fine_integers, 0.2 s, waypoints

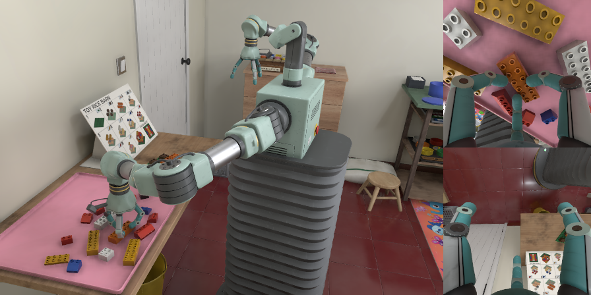R 327 -427 332, 0 0 -100, 35 94 0, 142, tips 0 -82 147, 71 41 147, -71 41 147. L 406 467 24, 0 0 -100, 100 -4 0, 34, tips 0 25 133, 22 -12 133, -22 -12 133. Base. Camera -251 1230 777, 36 -83 -42, -91 -41 3
32696,-42711,33154,5601,30905,-71,14210,0,-8184,14667,7071,4081,14674,-7071,4081,14673,40636,46743,2383,-22613,-21767,-59,3441,0,2515,13280,2191,-1246,13267,-2196,-1248,13252,0,0,0

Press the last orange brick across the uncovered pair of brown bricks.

32741,-42737,33138,5578,30929,-64,14210,0,-8180,14669,7068,4079,14675,-7068,4079,14675,40614,46712,2252,-22667,-21724,-17,2518,0,1915,13280,1691,-1047,13268,-1796,-1050,13253,-52,-54,-1
